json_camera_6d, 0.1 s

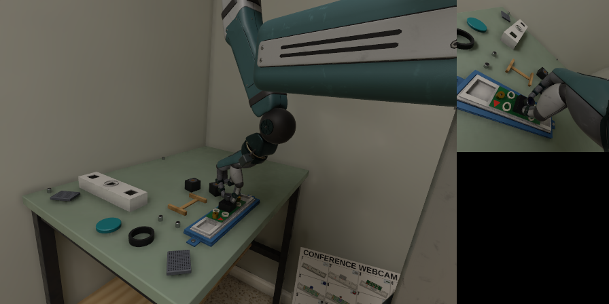R -2 115 613, -7 95 29, -70 -26 67, 10, tips 14 28 124, 16 61 124, 7 44 68. Base. Camera 1133, 8 -96 -26
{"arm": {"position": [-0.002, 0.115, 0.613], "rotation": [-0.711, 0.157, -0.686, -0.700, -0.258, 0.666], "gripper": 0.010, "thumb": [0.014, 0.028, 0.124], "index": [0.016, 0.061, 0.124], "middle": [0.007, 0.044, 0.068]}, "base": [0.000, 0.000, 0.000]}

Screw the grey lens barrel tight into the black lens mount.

{"arm": {"position": [0.000, 0.116, 0.614], "rotation": [-0.878, -0.241, -0.415, -0.344, -0.285, 0.894], "gripper": 0.000, "thumb": [0.015, 0.032, 0.123], "index": [0.015, 0.060, 0.124], "middle": [0.007, 0.044, 0.066]}, "base": [0.000, 0.000, 0.000]}
